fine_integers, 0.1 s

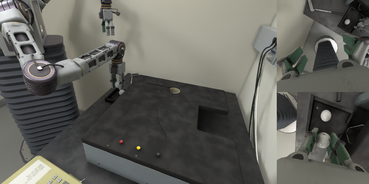R 477 -349 880, -1 0 -100, 71 -71 0, 39. L 503 -71 1134, 0 0 -100, 0 -100 0, 112. Camera 256 -1142 1328, 35 78 -52, 92 -40 3
47680,-34906,87996,29022,12022,-148,3919,50330,-7120,113367,-31401,-19,17,11200

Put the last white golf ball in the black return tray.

47428,-34642,83816,29035,12028,-157,3019,50342,-7125,113365,-31406,-15,5,11200
